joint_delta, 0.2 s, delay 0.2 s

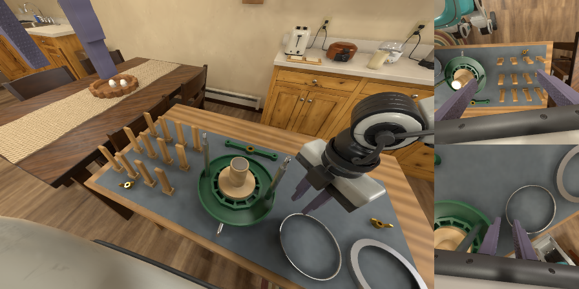R joints 128 32 -127 122 -68 62 -55, 365 -137 140, 0 0 -100, -78 -63 0, 26. L joints -1 135 36 99 143 -107 33, 315 308 444, 0 0 -100, 0 100 0, 128. Torso joints 370. Base. Head 17 46. Camera 147 24 521, 67 21 -72, 29 -96 0

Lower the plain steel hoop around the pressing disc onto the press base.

R376512499488363478545500 L500501500499500499500500 B500500500
